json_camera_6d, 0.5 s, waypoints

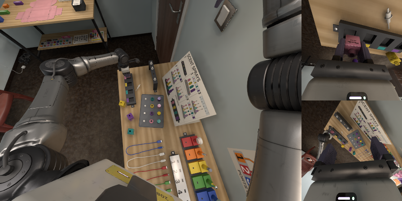R 153 -317 294, 0 13 99, 91 41 -5, 94. L -185 -214 795, 0 36 93, 22 91 -35, 36. Base. Head 24 69. Camera 751, 0 -36 -93
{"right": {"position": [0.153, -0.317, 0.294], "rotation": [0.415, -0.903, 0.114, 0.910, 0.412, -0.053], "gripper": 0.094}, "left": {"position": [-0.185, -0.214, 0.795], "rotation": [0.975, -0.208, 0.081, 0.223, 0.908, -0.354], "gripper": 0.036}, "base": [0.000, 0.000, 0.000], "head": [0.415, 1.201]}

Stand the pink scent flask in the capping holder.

{"right": {"position": [0.154, -0.316, 0.294], "rotation": [0.415, -0.902, 0.115, 0.910, 0.412, -0.052], "gripper": 0.094}, "left": {"position": [-0.188, -0.213, 0.818], "rotation": [0.983, -0.169, 0.067, 0.182, 0.916, -0.357], "gripper": 0.026}, "base": [0.000, 0.000, 0.000], "head": [0.415, 1.201]}
